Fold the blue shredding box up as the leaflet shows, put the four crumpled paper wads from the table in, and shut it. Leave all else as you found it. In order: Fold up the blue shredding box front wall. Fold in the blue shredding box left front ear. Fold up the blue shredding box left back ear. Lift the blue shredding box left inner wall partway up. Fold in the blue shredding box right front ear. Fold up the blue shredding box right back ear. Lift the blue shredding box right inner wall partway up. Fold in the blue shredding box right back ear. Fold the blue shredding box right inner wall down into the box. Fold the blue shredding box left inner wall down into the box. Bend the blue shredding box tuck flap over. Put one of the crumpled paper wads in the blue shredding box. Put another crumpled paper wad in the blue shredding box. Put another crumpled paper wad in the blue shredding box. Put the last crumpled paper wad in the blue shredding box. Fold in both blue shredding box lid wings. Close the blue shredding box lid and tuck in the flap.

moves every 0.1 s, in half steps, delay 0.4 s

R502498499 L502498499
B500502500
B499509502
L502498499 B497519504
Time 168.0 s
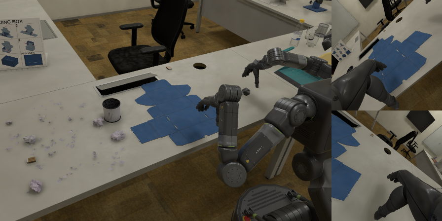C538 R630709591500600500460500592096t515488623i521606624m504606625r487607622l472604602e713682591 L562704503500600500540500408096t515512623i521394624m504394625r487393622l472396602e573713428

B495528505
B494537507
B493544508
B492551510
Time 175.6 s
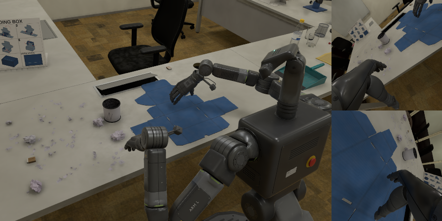C538 R537728568495593536414514451096t515488623i521606624m504606625r487607622l472604602e632682543 L488705437500600500550500414096t515512623i521394624m504394625r487393622l472396602e507713364

R518490491478504499500
R513490494483504499500
R510494497490502499500
R505494497496502500500
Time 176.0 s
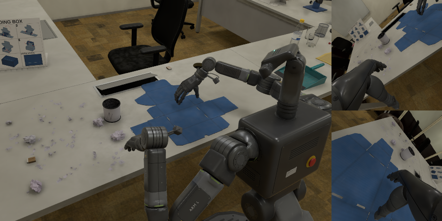C538 R543727564499599511411504455096t515488623i521606624m504606625r487607622l472604602e635684544 L488705437500600500550500414096t515512623i521394624m504394625r487393622l472396602e508713364

hold
R502498499500500500500
R502498499
hold
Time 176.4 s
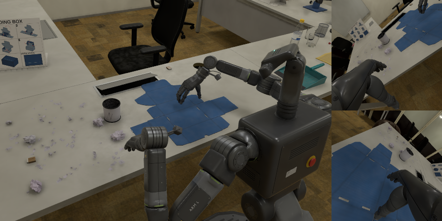C538 R545725563500600500410500457096t515488623i521606624m504606625r487607622l472604602e635684544 L488705437500600500550500414096t515512623i521394624m504394625r487393622l472396602e508713364

hold
hold
R504496500
hold
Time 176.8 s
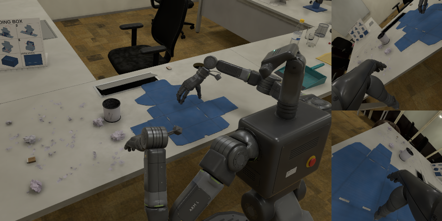C538 R545725562500600500410500457096t515488623i521606624m504606625r487607622l472604602e635684544 L488705437500600500550500414096t515512623i521394624m504394625r487393622l472396602e508713364

R504496500
hold
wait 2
Le499510510
Le497520523
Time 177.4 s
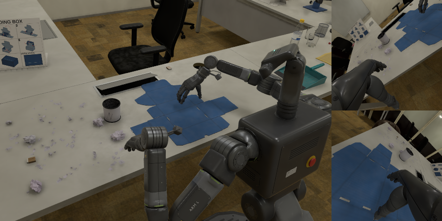C538 R546725563500600500410500457096t515488623i521606624m504606625r487607622l472604602e636684544 L488705437500600500550500414096t515512623i521394624m504394625r487393622l472396602e508713364

Le497524530
Rt500504501i500497501m500496500r500496500l500497502 L495500510t500497501i500503501m500504500r500504500l500503502e493518527
R502498499t500509501i500491501m500491500r500491500l500493504 L468504543504500502500t500491501i500509501m500509500r500510500l500507504e481500523
R502502499t500510501i500489501m500488500r500488500l500491504 L447510574508500505500t500488501i500511501m500512500r500512500l500509504
Rt500513500i500488500m500488500r500488500l501491504 L442514594509500506500t500489500i500512500m500512500r500512500l501509504
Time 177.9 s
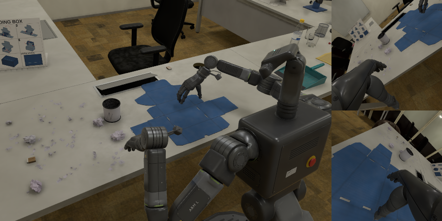C538 R546725562500600500410500457096t515488623i521606624m504606625r487607622l472604602e636684544 L488705437500600500550500414096t515512623i521394624m504394625r487393622l472396602e507715366

R502502499t500512500i500489500m500488500r500488500l501492503 L457516599511500507500t500489500i500511500m500512500r500512500l501508503
Rt500512500i500489500m500488500r500488500l500491502 L483514606511500507500t500488500i500511500m500512500r500512500l500509502
R504500500t500513500i500489500m500488500r500488500l500491501 L511512610511500507500t500487500i500511500m500512500r500512500l500513501
R504500500t500502500i500500499m500499500r500495500 L532512610511500507500t500488500i500511500m500512500r500512500l500513500e459478553
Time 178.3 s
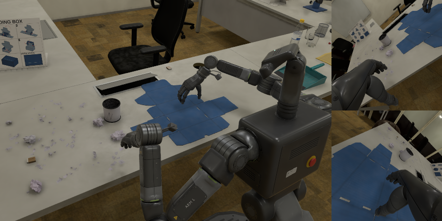C538 R546725562500600500410500457086t515496624i521597626m504598625r488598622l472598606e636684544 L482706445499600502550502414086t515503625i521403626m504402625r488403622l472402606e503715371

R503502501t500513499i500495500m500498500r500496500l500495500e498496501 L544512607510498505500t500490500i500510500m500507500r500505500l500505500e468498571
R502502499t500501500m500496500r500497500 L555512602510498505500t500494499i500503499m500502499r500505500l500504500e481520589
Rt500503500m500495500l500496500 L562512598510500505500t500502500i500501500m500501500r500501500l500501500
R503502498t500502500m500499500 L572514595510502505500t500499500i500502500m500503500r500503500l500503500
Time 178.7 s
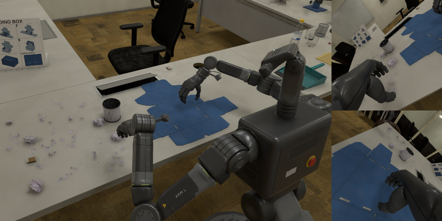C538 R546726562500600500410500457056t515511624i521582626m504582625r488582622l472586609e636684544 L477710467495600508550510414057t515489624i521418626m504418625r488418622l472415609e494708378

R502502499t501518497i500491499m500497499 L577510589510500505500t501489498i500507499
R502502499t500501500i500498500m500499500 L585510582510500505500t500500501i500501500m500501500r500501500
Rt500495500i500501500m500498500 L591512573509500504500t500497500i500502500m500501500
R503500498t499490501 L596514566509500504500t499504501i500498501
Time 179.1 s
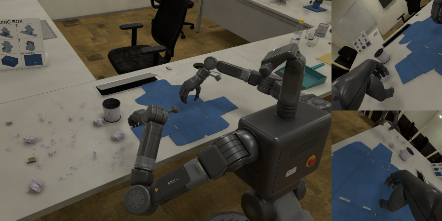C538 R546726562500600500410500457046t515517624i521578626m504578625r488578622l472580609e636684544 L487713489491599514550517415041t515480624i521425625m504424625r488425622l472423609e490710395

R503500498 L599514559510500505500i500499500
R502502499 L603516550510500505500
L607518538511500507500
R502502499 L612520519511500507500
